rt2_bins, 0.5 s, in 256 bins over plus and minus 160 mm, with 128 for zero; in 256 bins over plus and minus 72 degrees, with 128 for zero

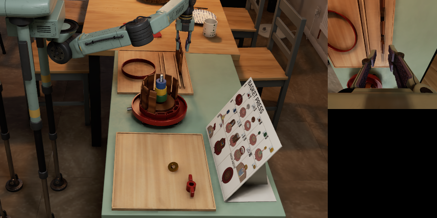R 759 194 170, 0 0 -100, 100 2 0, 31. Base. Camera 525 -1712 1187, 7 80 -59, 100 -4 7

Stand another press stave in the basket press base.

0 128 128 116 128 128 128 189 128 128 128
